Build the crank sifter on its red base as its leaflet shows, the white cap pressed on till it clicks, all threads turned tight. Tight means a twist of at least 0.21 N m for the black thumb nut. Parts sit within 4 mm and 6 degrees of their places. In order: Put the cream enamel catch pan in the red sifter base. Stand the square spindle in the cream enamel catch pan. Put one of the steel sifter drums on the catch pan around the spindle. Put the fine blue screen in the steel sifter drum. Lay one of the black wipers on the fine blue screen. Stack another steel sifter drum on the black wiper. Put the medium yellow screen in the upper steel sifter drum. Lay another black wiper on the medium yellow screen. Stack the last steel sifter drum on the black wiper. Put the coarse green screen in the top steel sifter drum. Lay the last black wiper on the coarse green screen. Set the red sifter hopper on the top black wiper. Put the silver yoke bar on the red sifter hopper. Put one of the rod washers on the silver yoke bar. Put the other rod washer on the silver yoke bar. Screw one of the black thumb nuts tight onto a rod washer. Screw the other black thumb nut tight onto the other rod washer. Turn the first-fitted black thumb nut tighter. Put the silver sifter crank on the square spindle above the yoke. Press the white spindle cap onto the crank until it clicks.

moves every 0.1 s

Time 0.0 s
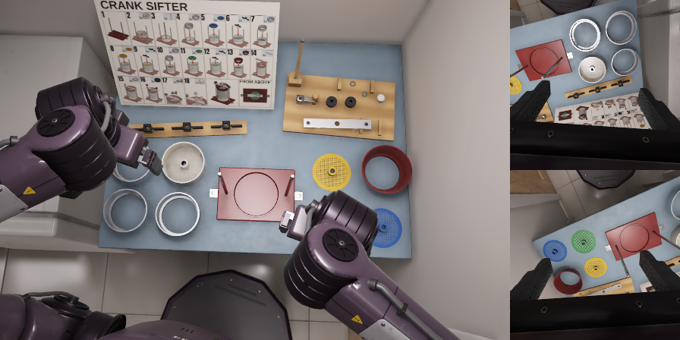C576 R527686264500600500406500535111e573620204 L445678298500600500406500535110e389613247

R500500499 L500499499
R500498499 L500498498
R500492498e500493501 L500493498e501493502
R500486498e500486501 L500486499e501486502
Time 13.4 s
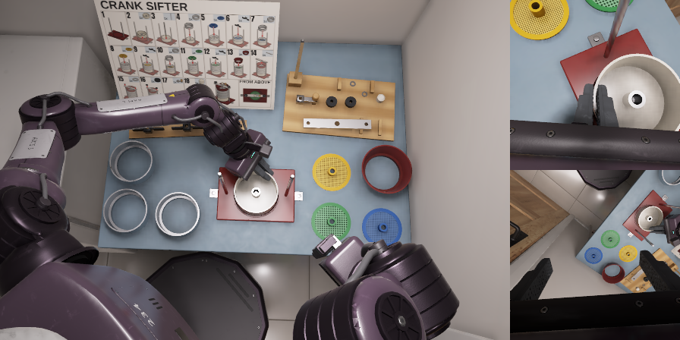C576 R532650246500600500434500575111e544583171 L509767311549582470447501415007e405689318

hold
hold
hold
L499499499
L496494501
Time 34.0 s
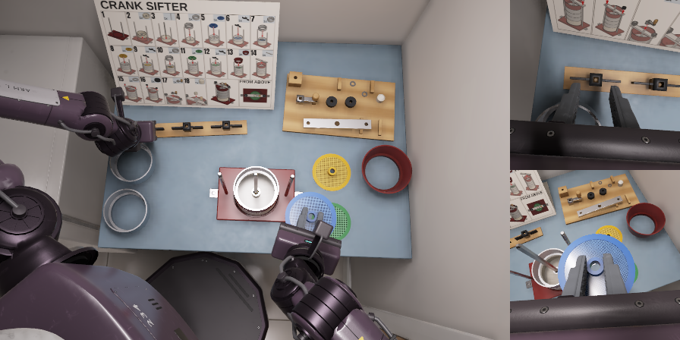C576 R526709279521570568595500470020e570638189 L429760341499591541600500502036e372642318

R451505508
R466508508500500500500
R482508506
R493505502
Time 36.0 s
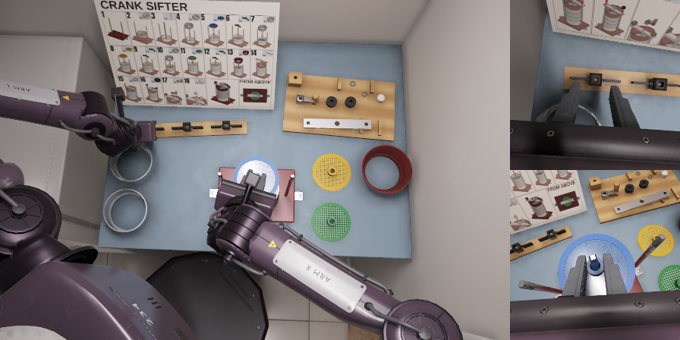C576 R502731303522571567595499470020e552649227 L429760341499591541600500502036e372642318

R499545498e490509509
R500542497e488508510
R500539498e486509511
R500534498
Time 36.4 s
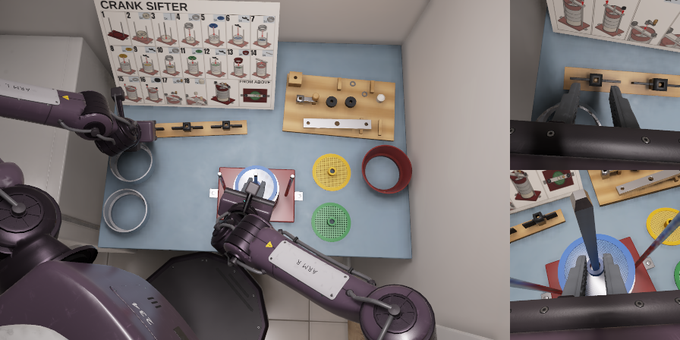C576 R502750303522571567595499470020e547654231 L429760341499591541600500502036e372642318

R500528498500500501500
R500519498
R499511498
R500504499
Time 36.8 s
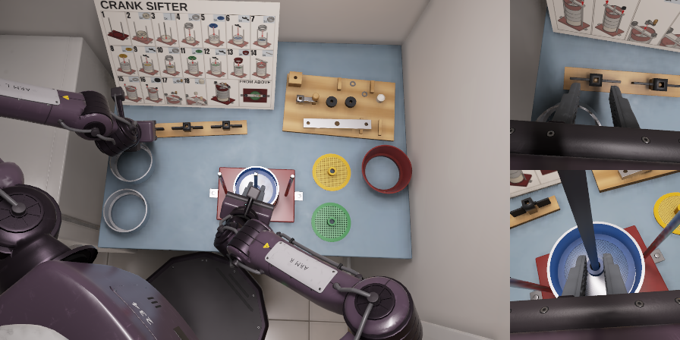C576 R502760303521571567595500470020e544657233 L429760341499591541600500502036e372642318

hold
hold
R500500498500500500511 L501506501500499500500
L501513504
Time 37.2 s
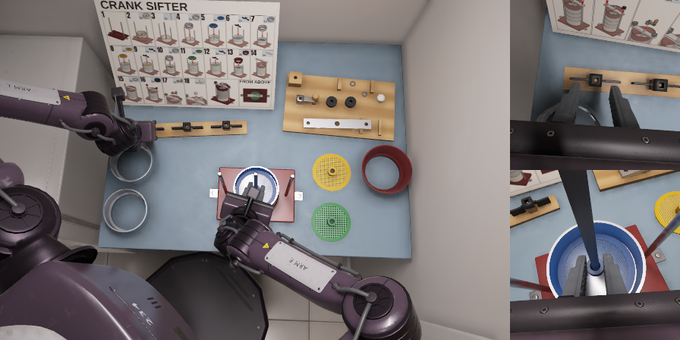C576 R502760303521571567595500470020e544657233 L429761342499591541600500503036e373643319

L500518506
L500520508
R500499499 L500516506
L499509503500500500464
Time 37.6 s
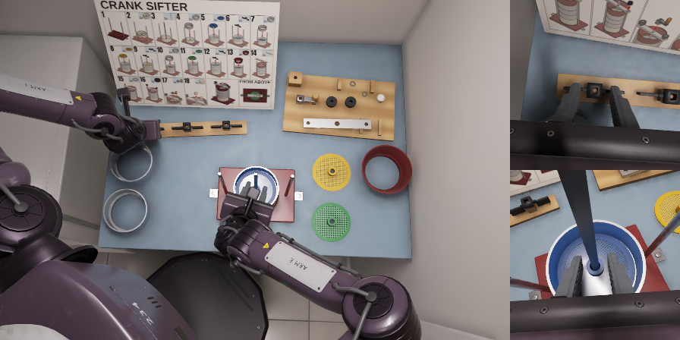C576 R502760303521571567595500470031e544657233 L429769345499591541600500503036e377647322

hold
L500499499
L500499499
hold
